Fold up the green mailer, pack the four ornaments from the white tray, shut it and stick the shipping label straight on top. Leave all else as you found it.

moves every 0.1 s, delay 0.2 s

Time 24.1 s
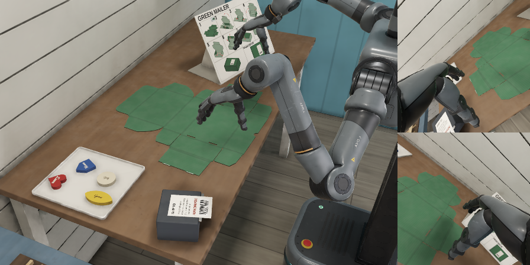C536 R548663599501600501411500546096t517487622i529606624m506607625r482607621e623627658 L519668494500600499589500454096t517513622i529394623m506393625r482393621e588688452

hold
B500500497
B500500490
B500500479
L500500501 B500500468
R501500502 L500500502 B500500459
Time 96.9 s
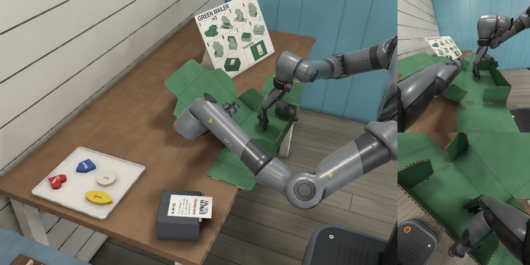C536 R573712554546588485417548527096t517491622i529606623m506607624r482607621e636686611 L527696519558580517491526404029t558397574i534356595m506346601r478358600e566683440

L504507515505497485500
L507505521504498489500
Rm500509499 L509504522503499494500
L505502514501499497500
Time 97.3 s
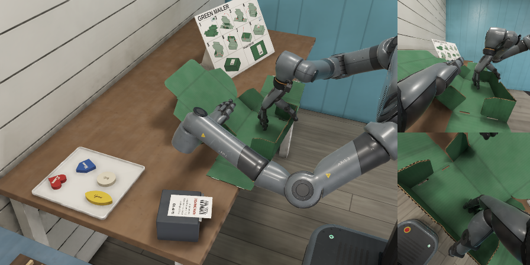C536 R573712554546588486417548527096t517491622i529606623m506607625r482607621e636686611 L529698525574562525503535406029t558397574i534356595m506347601r478358600e567687445

hold
Rm500509498
hold
hold
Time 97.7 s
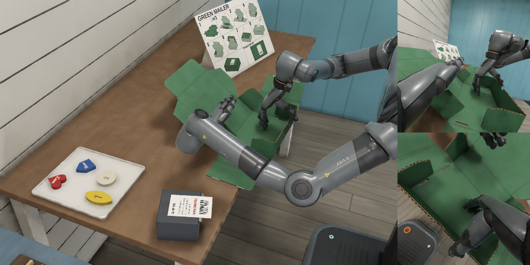C536 R573712554546588486416548527096t517491622i529606623m506607625r482607621e636686611 L532699531577557528506537407029t558397574i534356595m506347601r478358600e568689448

hold
hold
hold
hold
Rm500509498
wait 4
L500512500501502502500
L502522500502503504500
L504523499503502507500
Rm500509499 L507519496504502511500
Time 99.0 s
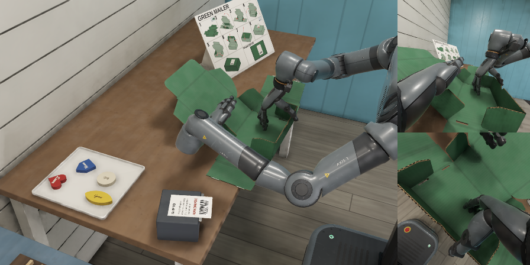C536 R573712554546587485417548527096t517491622i529606623m506607624r482607621e636686611 L532701530577558528504538408029t558397574i534356595m506347601r478358600e568690448

L510513494505501514500
L511509493505500515500
L511508493505501515500r500498497
L511509493505501515500r500498497
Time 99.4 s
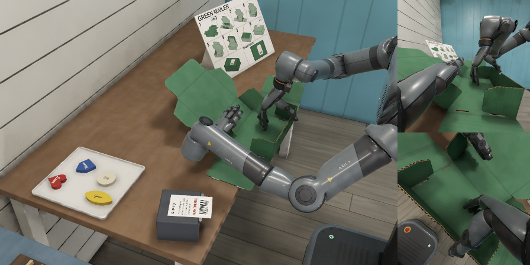C536 R573712554546587485417548527096t517491622i529606623m506607624r482607621e636686611 L535709529568567530496544410029t558397574i534356595m506347601r478358600e572694445

L509510493505501515500r500498496
L509511493504501514500r500497495
L511512493502501511500r500497495
Rm500509499 L513513492501500506500r500497495e514504484
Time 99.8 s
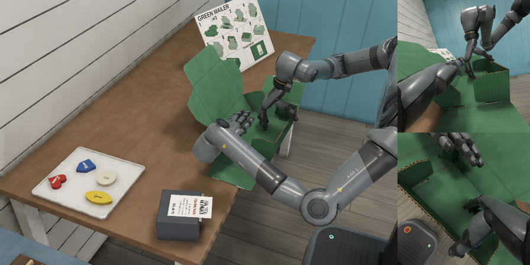C536 R573712554546587485417548527096t517491622i529606623m506607624r482607621e636686611 L539712526550579535484549414029t558397574i534356595m506347601r478358600e579698438

Rm500508500 L511514493500500502500r500497494
L508515495r500497494
L504516498499500499500r500498494
L500515500499500500500r500498494
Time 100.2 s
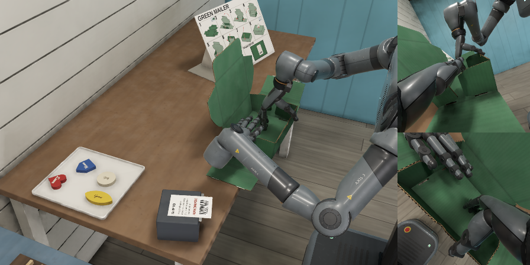C536 R573712554546588485417548527096t517491622i529606623m506608624r482607621e636686611 L544717523540584537477549416029t558397574i534356595m506347601r478357599e585700432

Rt500500501 L499513501
Rt500497500 L500511501499501498500t501500501r500496493
Rt500496500 Lt501500501r500499499
Lt502501501
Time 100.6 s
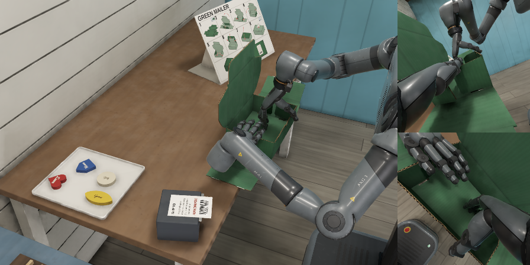C536 R573712554546588486416548527096t517491622i529606623m506608625r482607621e636686611 L545719522538584538476549416028t555396573i534356595m506347601r478354593e586700431

Rm500507499 Lt505502500r500502504
Lt503501500i500501501r500502504
R501507500t500501500i500497501m500504499r500499500 Lt506502500i500500499r500502504
R502496500t500506502i499489502m500494500r501493500e497493505 Lt506502500i500500499
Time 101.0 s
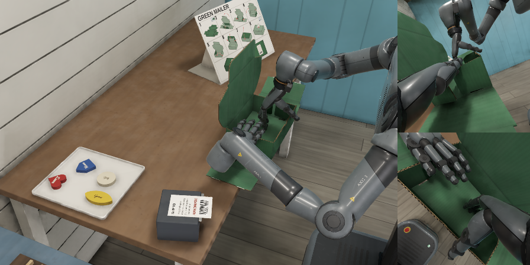C536 R573712554546588486416548527096t517487622i529606623m506608625r482607621e636686611 L545719522538584538476549416027t554395574i534356595m506347601r478353591e586701431

R504480499499499497500t500511502i498484502m500488500r501488500e492478512 Li500501501r500502503
R504468502499495501500t500515501i499487500m500487500r501489500e494467518 Lt505502500r500502503
R504467507499489505500t500513500i499490499m500489499r501489500e503467521 Lt506503500
R504476512499485507500t499509500i499490500m500488500r501489500e512478518 Lr500502503
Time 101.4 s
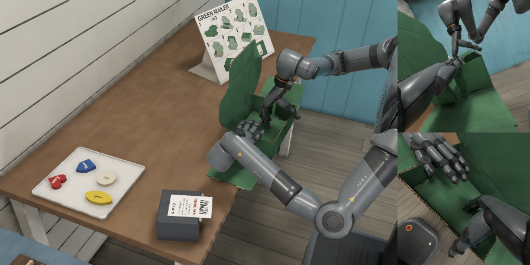C536 R574708553547587485417550526090t517492623i528596625m506603625r483600621e635682614 L545719522538584538475549416028t557396574i533356595m506347601r478354594e586701431

R503486514499484507500t499510500i499494500m500488500r501489500 L501511500t505502500r500501501
R502492514499484507500t500507500i499494500m500488500r501489500 Lr500501502
R502494514499484508500t500504500i500496500m500495500r500495500 Lt504502500r500502503
R502496514499484508500t500503500m500495500r500495500
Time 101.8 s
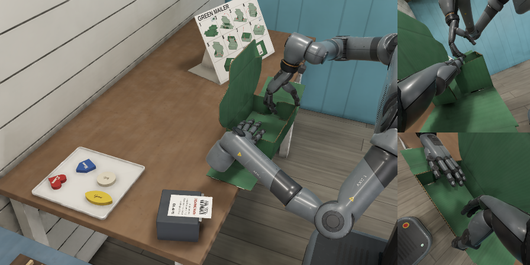C536 R576697558541591493409541508062t517507624i527583625m506587625r484586621e639672622 L545719522538584538476549416028t558397574i533357597m506347601r478356596e586701431

R502497515499484508500t500503500i500498500m500497500 Lr500502502
R503497516499484508500 Lt503501501
R503497516499484508500i500498500m500499500 Lt504502501
R504497518498484508500t501517498i499490499m500495499
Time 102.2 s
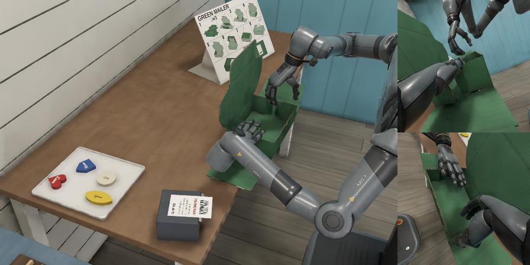C536 R577695564530595501406529484051t517512624i526579625m506580624r485579621e649670626 L545719522538584538476549416028t557397574i533357597m506347601r478357598e586701431

R505497521498484509500t500501500i500499500m500499500 Lt505502500
R507498525497484509500t500499500i500502500 Lt505502500
R510500528496485509500 Lt504502500r500500501
R513501533494486508500 Lt504502500r500499500
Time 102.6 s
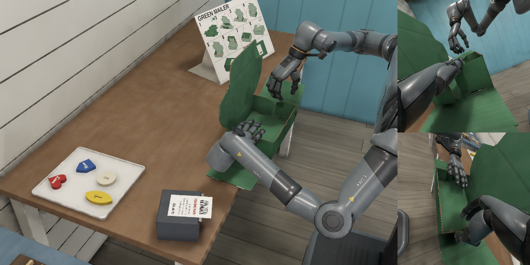C536 R579693572516599504410516460036t517522623i526573624m506576624r485578621e663669629 L545719522538584538476549416028t557397574i533357597m506347601r478357598e586701431

R516503539493486508500i500501500m500501500 Lt505502500
R517504542492486509500e542512487 Lt507503500r500502502
R518504543492486509500 Lt507503500r500503503
R518504544492486508500 Lt507503500
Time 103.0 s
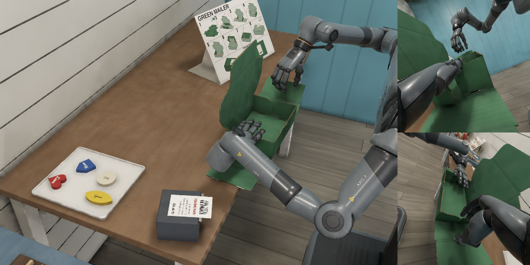C536 R585693586502600498420500440046t517516624i526578625m506578624r485578621e684667628 L545719522538584538476549416028t556397574i533357597m506347601r478355597e586701431

R518504543492486508500 Lt505502501r500499499
R517505541492486508500 Lt508503501r500498498
R516507539491487508500 Lt506503501r500499498
R512513531489490508500 Lt502502500r500499498
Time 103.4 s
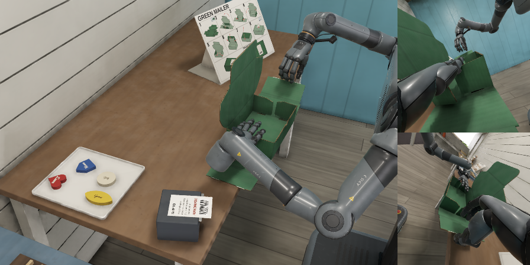C536 R593694604489598484435481426046t517516624i526578625m506579624r485578621e695676622 L545719522539584538476549416028t559397574i533357597m506347601r478357599e586700431

R506519519487493509500 Lt501501500
R502523510486495509500e495515493 Lt502502500r500500499
R500525505485496508500e494514493 Lt497499500
R499525503484497508500e491518490
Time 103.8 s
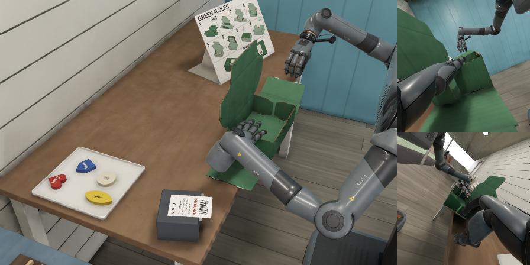C536 R598699617478591466451460423046t517516624i526578625m506579624r485578621e695684618 L545719522538584538476549416030t561399574i533357597m506347601r478355595e586701431

R497526501484498509500 Lt500499500r500502503
R492524494486498508500 Lt504501500
R485521485488499506500
R481517482490500505500 Lt506502500
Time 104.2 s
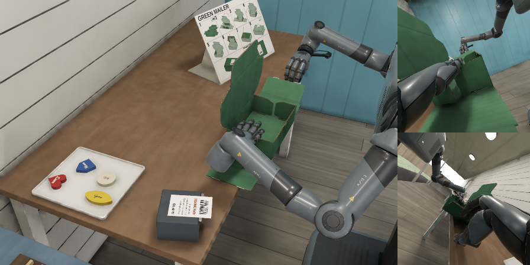C536 R598709618468577445461436433046t517516624i526578625m506579624r485578621e691691613 L545720522538584538476549416027t554396574i533357597m506347601r478355595e586701431

R482515482491500505500 Lt505503500
R488510488494500503500 Lt506503500
R494505495 Lt505503501
R498501499 Lt504502501
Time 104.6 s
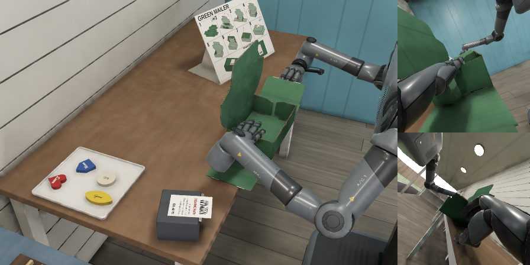C536 R591716611462563433469423445046t517516624i526578625m506579624r485578621e684699608 L545719522538584538476549416027t557396574i533357597m506347601r478357597e586701431

R499500500500500500500 Lt505502501
Lt504502500r500500501
L501511500499500499500t505502500
L500510501500500500500t505502500r500500501
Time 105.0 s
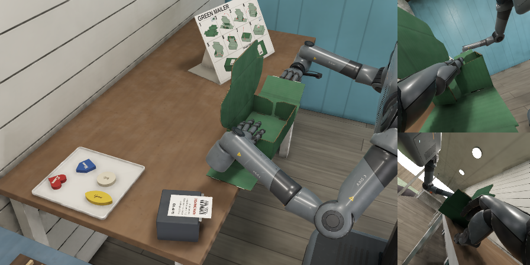C536 R590717609462562431469421447046t517516624i526578625m506579624r485578621e683700607 L545719522539584538476549416028t558397574i533357597m506347601r478357597e586700431

L500510501500500500500t504502500r500499499
Lt505502500r501500500
hold
Lt504502500r501500500
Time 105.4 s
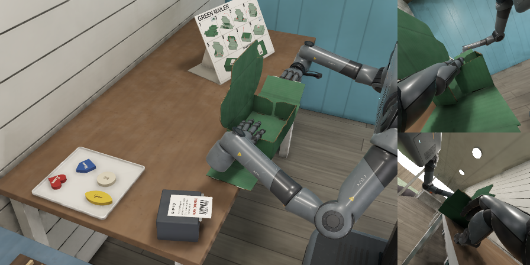C536 R590717609462562431469421447046t517516624i526578625m506579624r485578621e683700607 L544719523537584539475549417028t557397574i533357597m506347601r478355597e586701431

Lt504502500
L500510500499500500500t503502500r500499499
L499509501500500501500
L499509501t505502501
Lt504501501r500501501
Lt502501501r500502502
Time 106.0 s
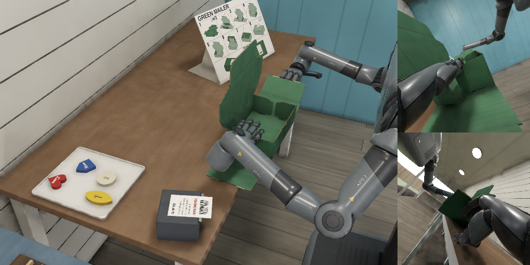C536 R590717609462562431469421447046t517516624i526578625m506579624r485578621e683700607 L544719523536585539475549417028t556397573i533357597m506347601r478354596e586701431

Lt500501500r500502501
R499501500 Lt500501500r500501500
Lt500501500r500501500
Lt503501500
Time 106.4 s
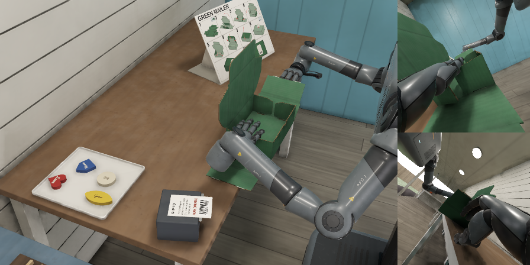C536 R590717609462562431469421447046t517516624i526578625m506579624r485578621e683700607 L543720523535585540475549417028t556397574i533357597m506347601r478356597e586701431

L501509500499501499500t502500500
R498495497 Lr500499499
R494484491502500499500 Lt501500500
R491475485505500497500 Lt498499500
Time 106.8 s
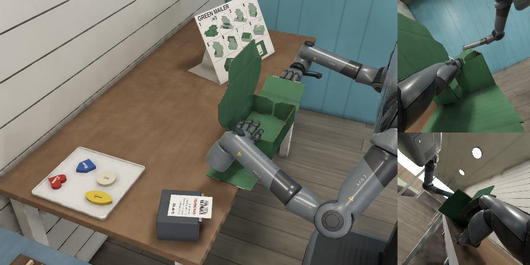C536 R590717609462562431469421447046t517516624i526578625m506579624r485578621e683700607 L543720523535585539474549417027t555396574i533357597m506347601r478356597e586701431

R488471481508500496500e507490509
R487473480511500494500 Lt498500500
R488476481513500492500
R488479480515500491500
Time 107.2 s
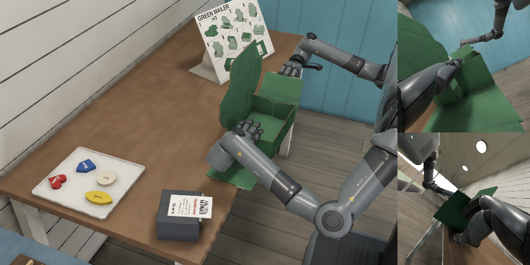C536 R586706602465570437466428439046t517516624i526578625m506579624r485578621e686698609 L544720523535585540474549417026t552395574i533357597m506347601r478355595e586701431

R487482479516500491500 Lt501500501
R487485478514500492500
R486489478511501494500 L501508500498500497500r500500501
R486493477506501497500 Lt501501500
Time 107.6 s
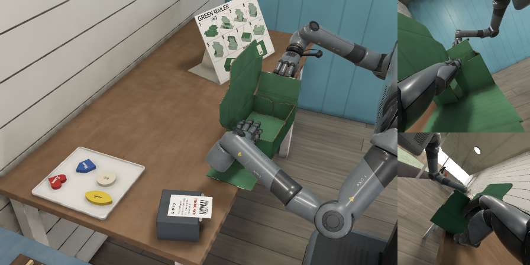C536 R582698594476586455458449425046t517516624i526578625m506578624r485578621e685690617 L544720523535585540474549417026t550395574i533357597m506347601r478355595e586701431

R486498477 Lt502501500
R487504478497499502500m500501501 L500508500r501502503
R488512481493500504500 Lt505502500
R489518483493500504500 Lr501502503
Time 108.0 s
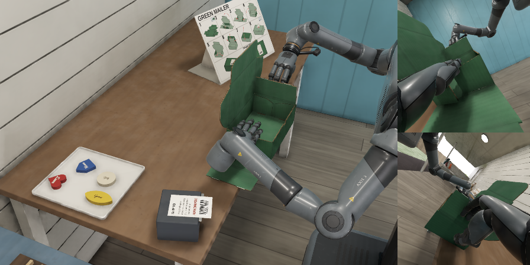C536 R576695584479590462455457422046t517516624i526578625m506578624r485578621e679686620 L544720523535585539474549417026t550395574i533357597m506347601r478355596e586701431

R490521483498500501500
R491522483504500497500i500503501 Lt505501500r500500501
R493521485511500494500i500502500 Lt504501500
R495519490515500491500m500502500 Lr500501501
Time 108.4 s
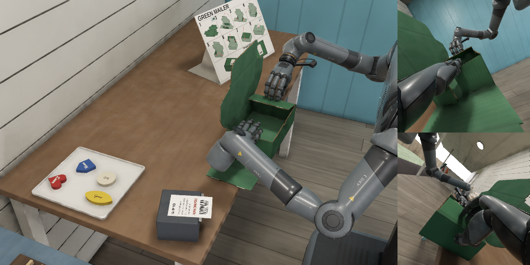C536 R572702576476587457457451424045t517516624i526578625m506577624r485578621e677692616 L544720523535585539474549417026t550395574i533357597m506347601r478356598e586701431

R497516494517500490500i500499500
R498515497517500491500i500499500 Lt502501500
R500514499517500491500m500499500 Lr500499498
R500511500514500492500m500498500 Lt502500500
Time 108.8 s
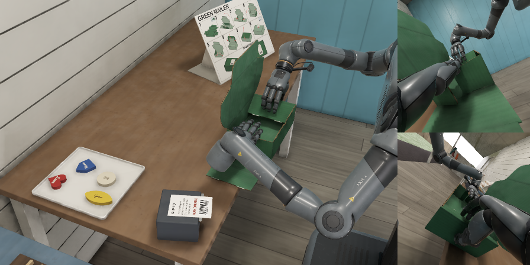C536 R571710573488597477453474416048t517516624i526579625m506580625r485578621e672688620 L544720523535585539474549417026t551395574i533357597m506347601r478358600e586701431

Lr500498497
Rr500500499 Lr500497496
Lt502501500r500497495
R499502501i500499500m500498500 Lr500497494
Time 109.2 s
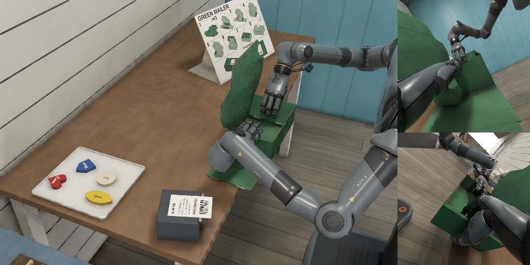C536 R572713573496600492451491413047t517516624i526579625m506579625r485578621e666684622 L544720523535585539474549417026t552395574i533357597m506347601r479359601e586701431

Lt502501500r500497494
R499502501501500499500t500505500i500499500m500499500r500496500 Lr500498495
R499503502503500498500i500501500m500501500 Lt503501500r500498496
R499503503505500497500t500505500i500501500r500496500 Lt502501500r500496493
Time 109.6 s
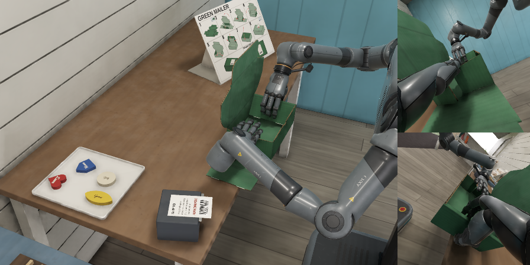C536 R572713573496600492451491413047t517516624i526579625m506579625r485578620e667684622 L544720523535585539474549417026t551395574i533357597m506347601r478356596e586701431

R499503503505500497500t500504500r500501500 Lr500500499
R499504503505499497500t500504500 Lt502501501r500501501
R499504503505499497500t500504500 Lr501502504
R499504503505500497500t500504500 Lt503501501r501501503
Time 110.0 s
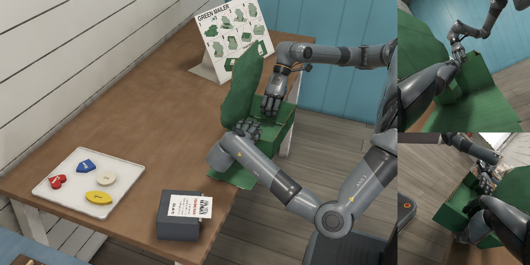C536 R572714574500600499452499413042t517521624i527579625m506580625r485577621e664683623 L544720523536585539475549417026t550395573i533357597m506347601r478354591e586701431

R499504503505500497500t500504500 Lr501501503
R499504502505499497500t500504500
R499504502505499497500t500503500 Lr501501502
R499503502505499497500t500503500 Lr500499499
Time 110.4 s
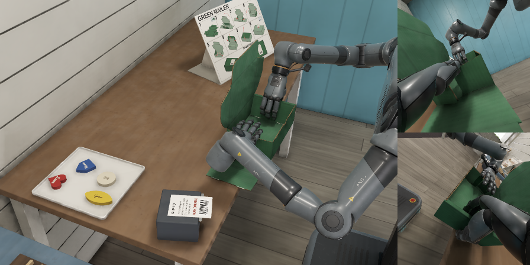C536 R572715576504600507452507412037t517526624i527580625m506580625r485578621e662681623 L544720523536585539475549417026t551395574i533357597m506347601r478355595e586701431

R499504503505499497500t500503500 Lr500499500
R499503503504500497500
R499502502t500503500 Lr501501502
R499503502501500499500t500503500r500500501 Lt502500500r501503503
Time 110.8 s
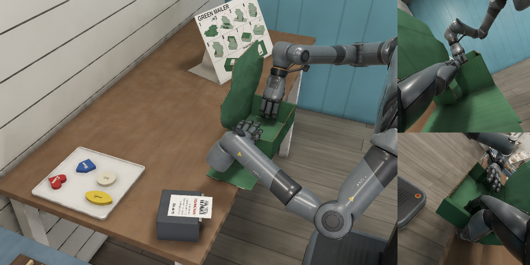C536 R572716576507599514454516412034t517530624i527580625m506581625r485578621e658680624 L544720523536585539474549417026t551395574i533357597m506347601r478354595e586701431

Rt500503500
R499502501499500501500t500503500 Lr501502502
R499501501495501503500t500503500i500499500 Lt500500499r501502502
R499501501492501504500t500503500 Lt501501500r501502502
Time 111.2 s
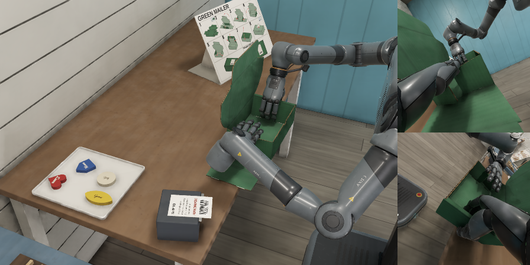C536 R572716576508599515455517412031t517533624i527581625m506581625r485579621e657680624 L544720523536585539474549417026t552395574i533357597m506347601r478356597e586701431

R498500500491500504500t500503500
R498499499491500504500t501511495i499492499m500496499r500497499 Lt504501500r501501502
R498499498491500504500t503527488i499484498m500491498r500495499 Lt504501500
R498500499492500505500t505540478i498477495m500487497r500493499 Lt503501500
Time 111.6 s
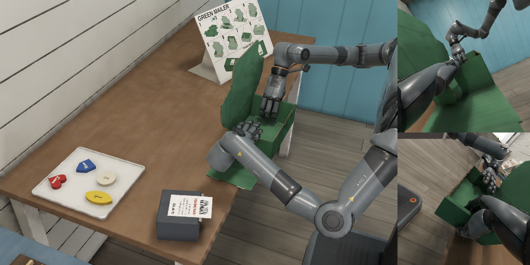C536 R572716576502600503453504412030t517534624i527580625m506581625r485579622e662681623 L544720523535585539474549417026t551395574i533357597m506347601r478358599e586701431

R498499499493500504500t505537480r500494499 Lr500499499
R499499500493500504500i498480495m500490498r500494499 L500508499r500498498
R499499500493500504500t506532482r500493499
R500499501493500503500t506529484i499481495m500491498 Lt501501501r500499499
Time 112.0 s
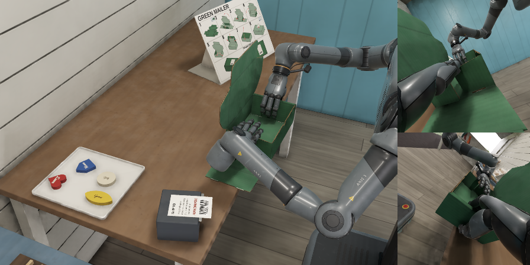C536 R572716576496600492453491412015t517542621i526573624m506574623r485574621e666684622 L544720523535585539474549417026t552395574i533357597m506347601r478357599e586701431

R499499501493499503500t506528485m500492498r500494499 Lr500499499
R500498502493499504500i499484495r500496500e508502499
R501497503492500504500 Lt501500500
R501497504492500504500t506527484
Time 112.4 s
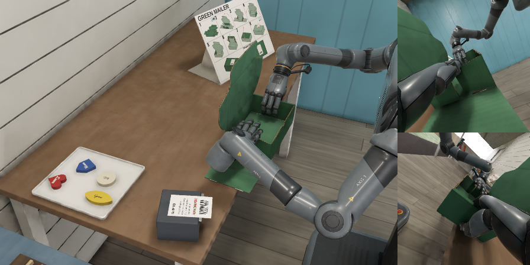C536 R572716576492598483454481413004t517547620i525567623m506568623r485569620e670685621 L544720523536585539474549417026t551395574i533357597m506347601r478355596e586701431

hold
hold
Rt506529483i499487497 L501508500r501501501
hold
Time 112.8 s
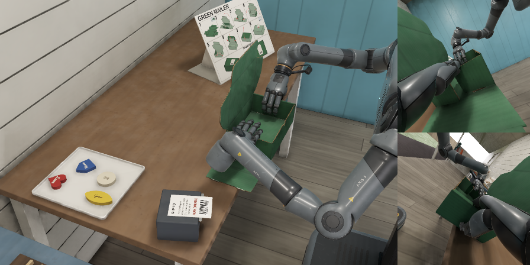C536 R572716577489597480454477414004t517546620i525566622m506567623r486568621e672686621 L544720523535585539474549417026t551395574i533357597m506347601r478354596e586701431

R500498499497499501500
R499500499502499499500
R499501498506499497500
R498503497508500496500t506527484i499486496
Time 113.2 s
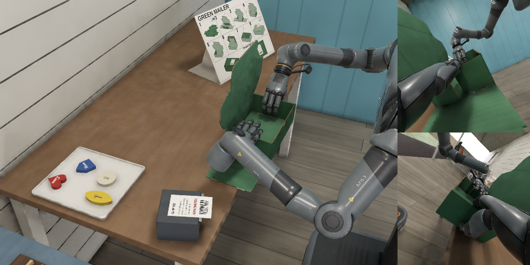C536 R572716577491598482454480414004t516546620i525566623m506567623r486568621e672685622 L544720523535585539474549417026t551395574i533357597m506347601r478355597e586701431

R498504496509500495500t506528485i499483495m500493498r500495498
R497505496510499494500 L500508499r501501500
R497505496510499494500t507529484m500493498 Lr501501501
R497504497510500495500t507531482
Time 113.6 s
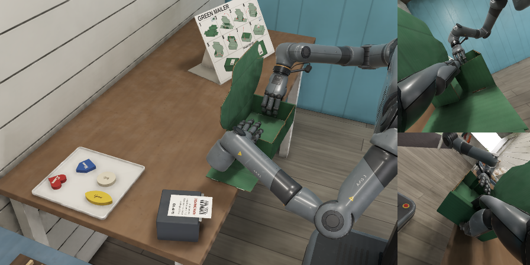C536 R573717577498600496453495412003t516547621i525566623m506567623r486568620e668682623 L544720523535585539474549417026t551395574i533357597m506347601r478355596e586701431

R498505497509500495500r500497500
R498505497509500495500i499485495
R498506497509500494500
R498507498509500494500
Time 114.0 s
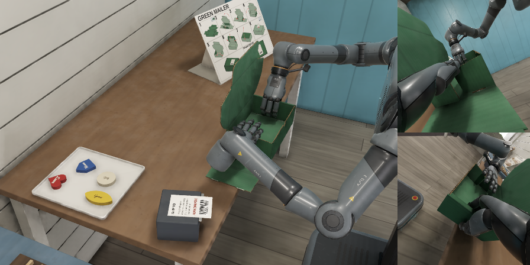C536 R572716577505599510454511412003t517546622i525565623m506566622r486567620e661680624 L544720523535585539474549417026t551395574i533357597m506347601r478356597e586701431

R498507498508500495500
R499507499
Rt507533480i499487496r500497499
hold
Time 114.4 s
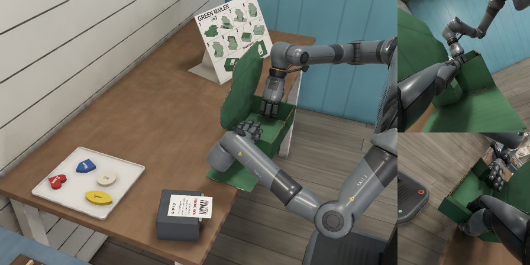C536 R572716577510597521455523414004t517545622i525564623m506565622r486566620e655678624 L544720523535585539474549417026t551395574i533357597m506347601r478356597e586701431

L500508500
R500506500500500499500t504520491i500493498m500498499r500499500
R499503501499500500500t500502499i500499500m500499500r500500501
R499501501498500500500t500499500i500501500m500501500r500501500
R499498501498500500500t500499500i500501500m500502500r500502500
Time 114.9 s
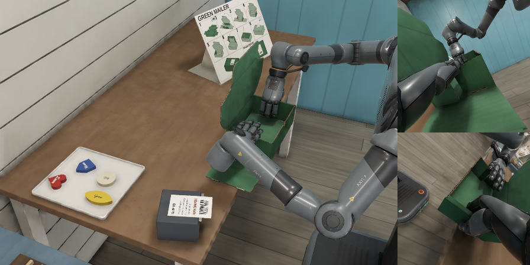C536 R572716577510597520455522414004t517544622i525565623m506566622r486566620e655678624 L544720523535585539474549417026t551395574i533357597m506347601r478356597e586701431

R499490502497499501500t500499500i500502500m500503500r500503500
R499478501495499503500t500498499i500502500m500503500r500503500 Lt502501501
R500468501492500504500t500487500i501509501m500508501r499507500
R501461502490501505500t500479500i501509501m500507502
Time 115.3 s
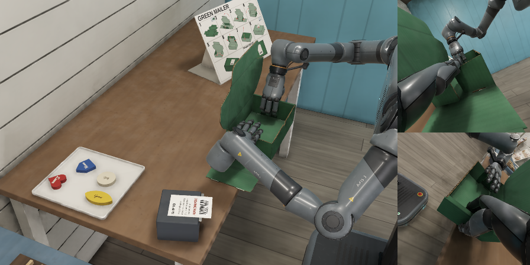C536 R572713577508598516456518412010t517542623i525568623m506568622r486568620e656678624 L544720523535585539474549417026t551395574i533357597m506347601r478356597e586701431

R503467505488501505500t500483501m500505502r500503501
R505484509486502506500t500491501i500501501m500500502r500499501
R506500511487502506500i500498501m500498501r500497501 Lt502501500
R505509508491502505500i500497500m500497500
